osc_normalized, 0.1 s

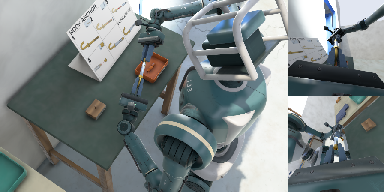R 381 -133 1019, -30 91 -29, 80 8 -59, 14. L 353 -40 988, 29 -91 29, -89 -37 -27, 9. Base. Camera 7 586 2043, 24 -46 -85, -84 -53 6

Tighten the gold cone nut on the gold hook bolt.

[-0.003, -0.004, 0.000, -0.100, 0.297, -0.102, 1.00, 0.004, 0.002, 0.005, 0.103, -0.302, 0.099, 0.99, 0.000, 0.000, 0.000]
